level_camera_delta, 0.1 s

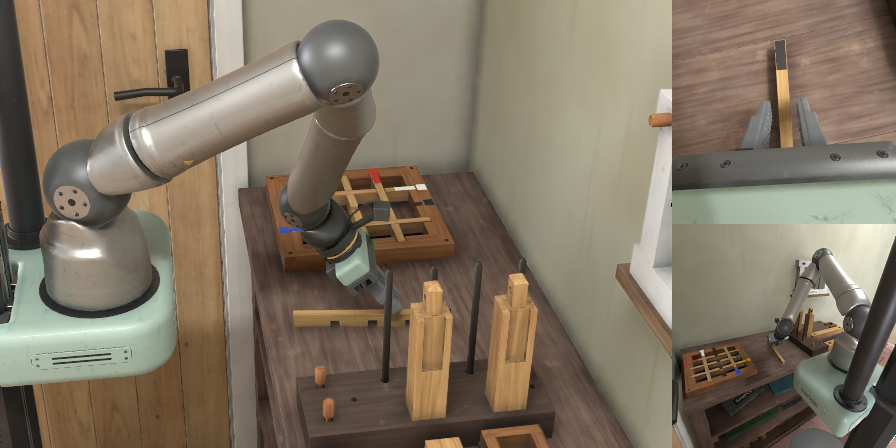R 97 994 1458, 62 79 3, 4 0 -100, 26. Base. Camera 1041, 0 51 86, 100 -1 0

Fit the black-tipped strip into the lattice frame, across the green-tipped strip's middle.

R500518500500500500500 B500500500
